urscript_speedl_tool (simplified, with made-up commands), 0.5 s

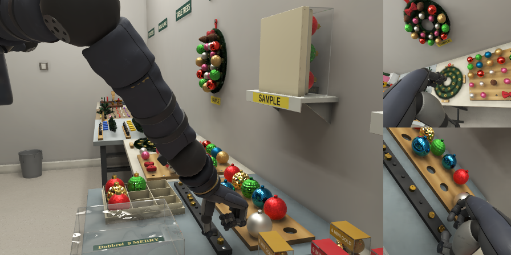R 63 356 667, 0 100 -1, 79 1 61, 11, tips 18 29 107, 17 66 107, 6 43 74, -10 40 66, -21 39 59. L -292 -51 1285, 0 100 0, -73 0 -69, 96, tips 15 12 123, 21 -106 124, 4 -106 125, -13 -107 122, -28 -104 102. Base. Camera 377, 0 18 98, 100 0 0

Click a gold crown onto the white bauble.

right: speedl(in_tool([-0.002, 0.001, 0.037, -0.01, 0.01, 0.06]), a=5)
right: rq_move(227)
right: set_thumb([0.000, 0.000, 0.000])
right: set_index([0.000, 0.000, 0.000])
right: set_middle([0.000, 0.000, 0.000])
right: set_ring([0.000, 0.000, 0.000])
right: set_little([0.000, 0.000, 0.000])
left: speedl(in_tool([0.000, 0.000, 0.000, 0.00, 0.00, 0.00]), a=5)
left: rq_move(0)
left: set_thumb([0.000, 0.000, 0.000])
left: set_index([0.000, 0.000, 0.000])
left: set_middle([0.000, 0.000, 0.000])
left: set_ring([0.000, 0.000, 0.000])
left: set_little([0.000, 0.000, 0.000])
set_base([0.000, 0.000, 0.000])
